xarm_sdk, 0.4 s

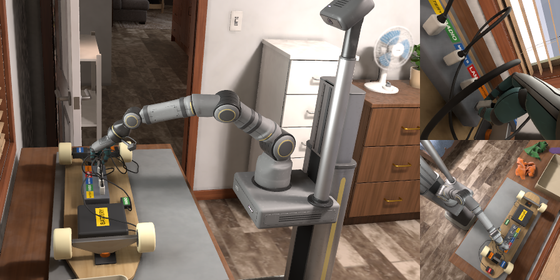R 679 -100 83, 3 -31 -95, 100 4 2, 3, tips 13 28 104, 13 50 105, 5 38 53. Base. Camera 768 1495 842, -27 -88 -38, -96 26 8
arm.set_servo_cartesian([678.9, -100.5, 83.2, 178.6, 17.9, 91.6])
arm.set_gripper_position(36)
arm.move_thumb(12.7, 27.8, 103.8)
arm.move_index(13.2, 50.1, 105.0)
arm.move_middle(5.2, 37.6, 52.6)
base.move(0.0, 0.0, 0.0)

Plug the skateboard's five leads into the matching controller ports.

arm.set_servo_cartesian([678.6, -101.6, 80.6, 178.8, 8.2, 92.1])
arm.set_gripper_position(0)
arm.move_thumb(13.7, 37.8, 100.8)
arm.move_index(15.2, 39.6, 101.0)
arm.move_middle(5.2, 37.7, 52.6)
base.move(0.1, -0.1, 0.0)
